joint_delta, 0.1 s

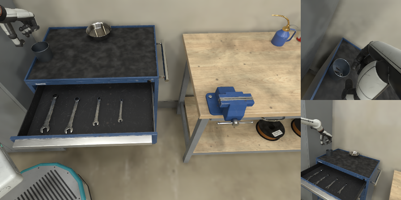R joints -25 0 101 0 50 -35, 559 293 271, 1 1 -100, 77 64 1, 16, tips 24 40 155, 24 93 157, 9 62 104, -14 59 92, -30 56 84. Torso joints 478. Camera 401 -651 839, 43 40 -81, 68 -73 0

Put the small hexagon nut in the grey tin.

R502471509486534494499t500500500i501500500m500500501r500499501l501500500
